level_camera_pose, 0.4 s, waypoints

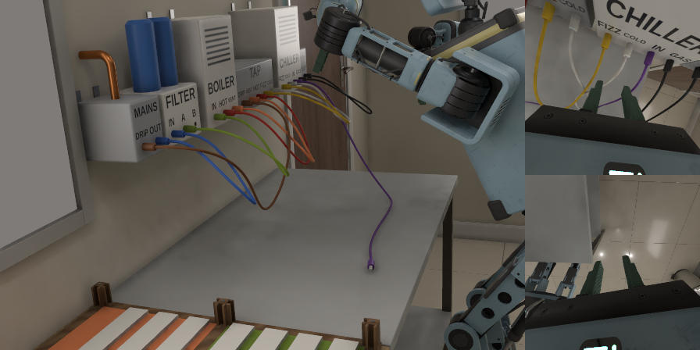R 510 383 2090, 0 100 -1, 14 1 99, 35. L 152 224 1890, -39 91 12, 28 -1 96, 35. Base. Camera 613, -2 28 96, 100 7 0
R628596773500600499514501599035 L538556722461591512528499596035 B500500500

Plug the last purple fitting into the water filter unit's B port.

R627596772500600499514501599035 L539559705467594505513500599035
